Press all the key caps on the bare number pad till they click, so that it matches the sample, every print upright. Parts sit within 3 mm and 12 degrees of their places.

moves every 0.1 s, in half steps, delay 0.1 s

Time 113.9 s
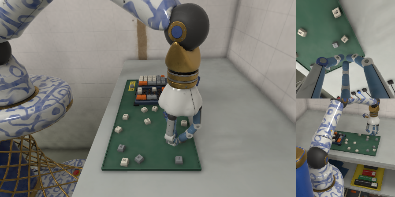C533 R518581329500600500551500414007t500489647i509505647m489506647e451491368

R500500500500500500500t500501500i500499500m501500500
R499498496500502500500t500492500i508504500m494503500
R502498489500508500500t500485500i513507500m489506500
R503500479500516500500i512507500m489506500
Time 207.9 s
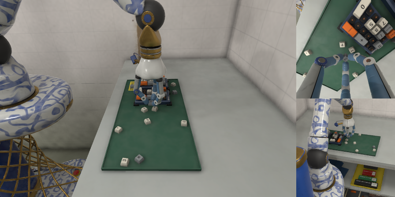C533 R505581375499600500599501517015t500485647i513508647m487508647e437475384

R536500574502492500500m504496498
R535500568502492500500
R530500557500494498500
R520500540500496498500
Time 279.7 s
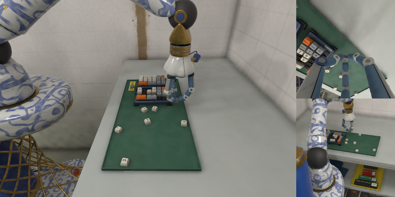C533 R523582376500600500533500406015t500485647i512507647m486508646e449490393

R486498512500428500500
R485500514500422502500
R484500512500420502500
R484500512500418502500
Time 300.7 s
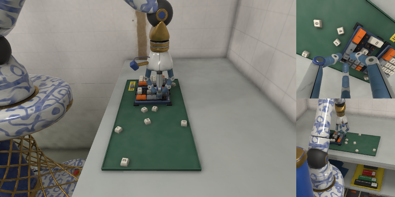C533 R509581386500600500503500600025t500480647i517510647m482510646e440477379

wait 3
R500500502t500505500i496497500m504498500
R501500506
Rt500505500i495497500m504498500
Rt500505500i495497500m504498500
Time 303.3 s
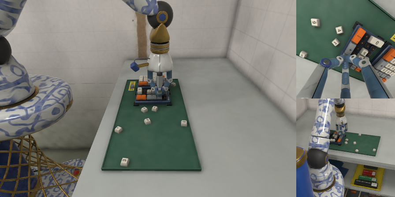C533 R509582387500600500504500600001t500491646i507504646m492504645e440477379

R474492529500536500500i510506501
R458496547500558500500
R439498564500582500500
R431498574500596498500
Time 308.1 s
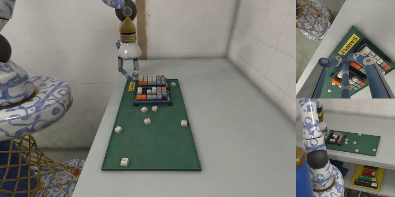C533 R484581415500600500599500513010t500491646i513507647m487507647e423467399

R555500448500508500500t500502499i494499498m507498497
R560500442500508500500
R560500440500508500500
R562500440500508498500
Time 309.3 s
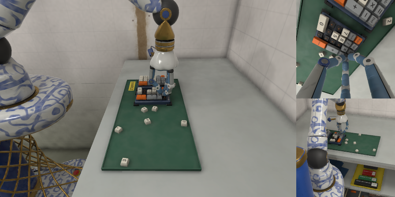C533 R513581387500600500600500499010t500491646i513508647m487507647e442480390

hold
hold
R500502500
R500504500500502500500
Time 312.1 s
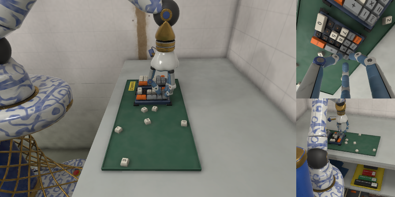C533 R514582387500600500600500498017t500484647i514508647m485508647e442481390

Rt500505500i495497500
Rt500505500m505497500
R500502500t500505500i496497500m505497500
R500506500t500505500i495497500m505497500
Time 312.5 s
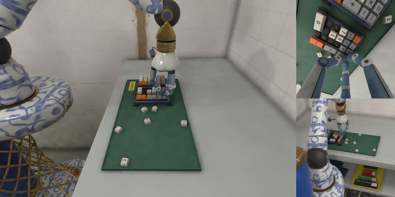C533 R514582387500600500600500498006t500490647i509505647m490506647e443481390

R500510500t500505500i495497500m505497500
R498512499t500502499i497498499m503498499
R498516499t500505498i494497497m506497497
R498518499t500506497i494496496m506496496
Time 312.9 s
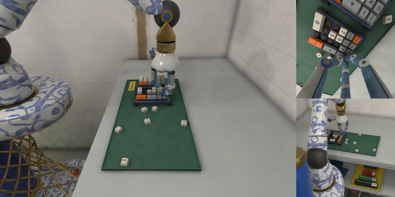C533 R514583387500600500600500498000t500492647i507504647m493504647e443481390

R498516500i494497497m506497497
hold
hold
R498506499t500504498i496498498m504498498
R500498498t500497499i502502500m498502500
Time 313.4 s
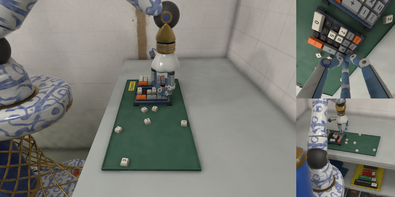C533 R514583387500600500600500498000t500493647i506503647m493503647e443481390

R502492493t500489499i510505500m491505500
R506490482500502500500t500487500i511507500m489506500
R515494459500504500500t500490500
R526498436500506500500
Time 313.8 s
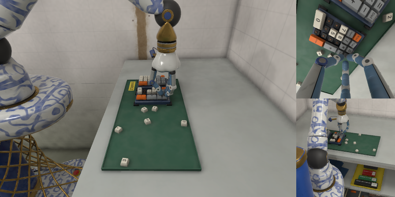C533 R515582384500600500600500497019t500482647i514508646m485508646e444482388

R535500414500510500500
R540500402500510500500i501500500m499501500
R538502409500508500500
R528508428500508498500
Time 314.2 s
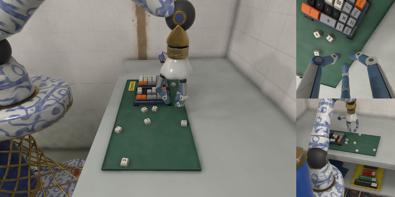C533 R523582365499600500600501490026t500479647i518511647m482510647e450489378

R518516455
R509524479
R504522493
R501516498
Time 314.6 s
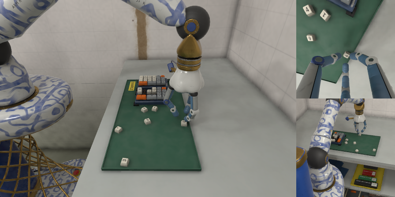C533 R527586356500600500599500488026t500479647i518510647m482510647e453493375

hold
hold
hold
R498510500
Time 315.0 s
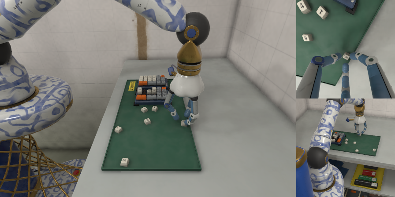C533 R527587356500600500599500488026t500479647i518510647m482510647e453494375

R498518500
R500518500
R500512498
hold
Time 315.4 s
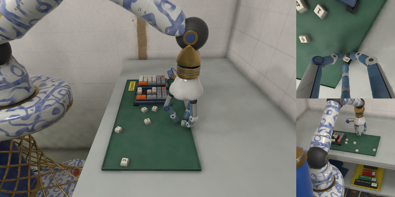C533 R527591356500600500599500488026t500479647i518510647m482510647e454495374

R500500500
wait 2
Rt500503500i497498500m503498500
R500500500t500505500i495497500m505497500
Rt500505500
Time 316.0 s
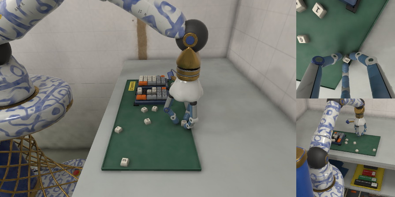C533 R527591356500600500599500488021t500482647i516509647m484509647e454495375

Rt500505500i495497500m505497500
Rt500505500i499500499m501500499
Rt500505500
Rt500505500i500500499m500500499
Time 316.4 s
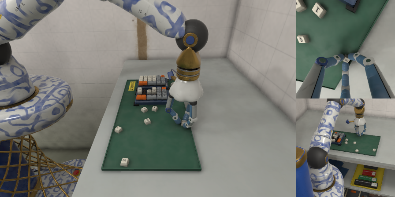C533 R527591356500600500599500488015t500488647i514508647m485508647e454495375

Rt500505500
Rt500501499i498499499m502499499
Rt500502498i495497498m505497498
Rm506497498
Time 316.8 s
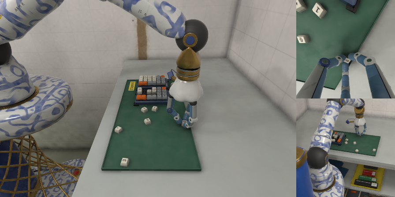C533 R527591356500600500599500488012t500491646i514508646m485508646e454495375

Rt500502499i494498498
hold
Rm505499498
Ri495499498
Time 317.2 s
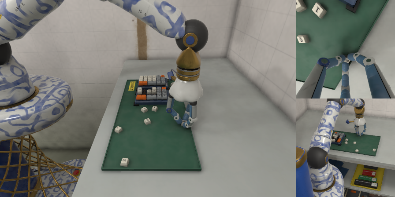C533 R527591356500600500599500488011t500491646i513507646m486507646e454495375

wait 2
R500496500
R500492500
R500484500
R500476500
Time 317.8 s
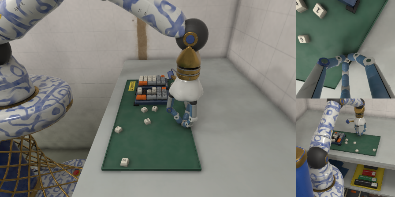C533 R527590356500600500599500488011t500491646i513507646m486507646e454494375

R500470500e496490509
R499468502e494488510
R493472512
R485480522
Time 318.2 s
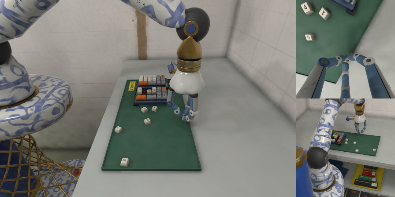C533 R527583356501600500599499488011t500491646i513507646m486507646e452491376

R476490537500498502500
R469496551500494502500
R461498561500494500500
R456498566500494500500
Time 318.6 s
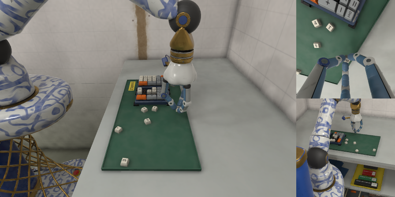C533 R521582366500600500600500491011t500491646i513507646m486507646e447484382

R455498568500494502500
R457500568500494502500
R458500566500494500500
R462500563500494500500
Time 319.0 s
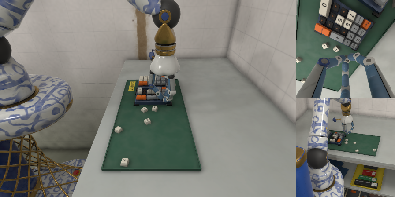C533 R511581381500600500600500495011t500491646i513507646m486507646e439477389

R469498551500496502500t500501500
R476498537500496502500i494499498m506499498
R485500522
R493500512
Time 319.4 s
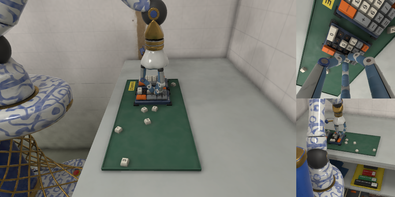C533 R505581391500600500600500499011t500491646i513507646m486507646e436474392

R499500504i495499498
R500502500
hold
R500500500
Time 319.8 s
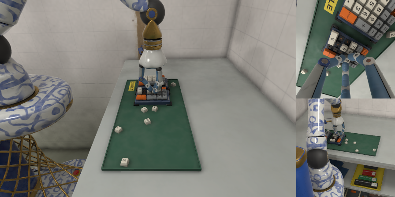C533 R504582392500600500600500499011t500491646i513507647m486508647e436474392

hold
hold
R498502500
R496504501
R498504500500502500500
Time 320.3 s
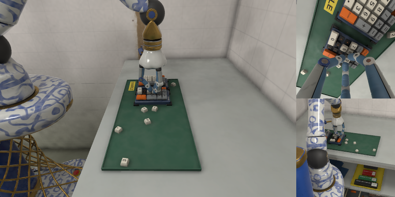C533 R504582392500600500600500499011t500491646i513507647m486508647e436474392

R498504500
hold
R500500500
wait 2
Ri496500498m504499498
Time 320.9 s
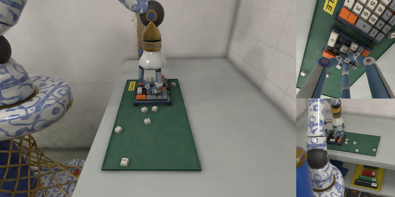C533 R504583392500600500600500498011t500491646i513507647m486508647e436475392

R500498500t500501500i499500500m501500500
R500494500t500499500i501500500m499500500
R500494498t500498500i501501500m499501500
R500496498t500497500i502501500m498501500
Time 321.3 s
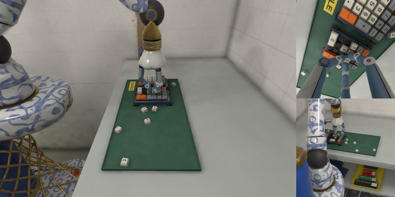C533 R504582392500600500600500498013t500490646i515508647m485508647e435474392

R500498500t500497500m498502500
Rt500493500i505503500m495503500
Rt500492500i503502500m497502500
Ri501501500m499501500
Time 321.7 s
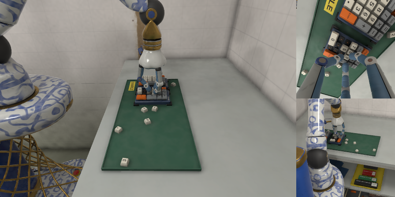C533 R504582392500600500600500498024t500483646i518510647m481510647e435474392

hold
hold
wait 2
R504500499t500505500i495497500m505497500
R508500498
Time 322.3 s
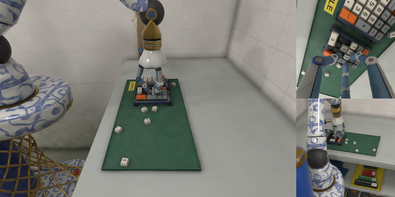C533 R504582392500600500600500498023t500481647i517510647m483510647e436474392

Rt500505500i495497500m505497500
R502500500t500505500i495497500m505497500
Rt500505500i495497500m505497500
Rt500505500i495497500m505497500
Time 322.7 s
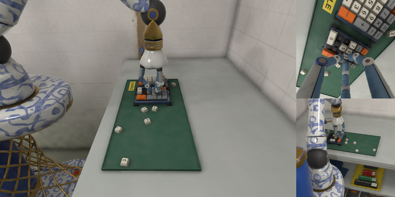C533 R505582392500600500600500498009t500488647i511506647m489507647e436475392

R500502500t500505500i494497499m505497499
Rt500505500i494497499m505497499
R500502500t500505500m505497500
R500504500t500503499i496497498m504497498
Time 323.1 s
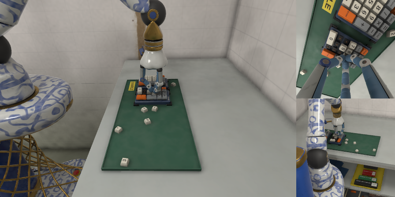C533 R505582392500600500600500498000t500492647i507504648m493504648e436475392

R500510500t500505497i493496496m506496496
R500514500t500505497m507496496
R498516500
R498516500
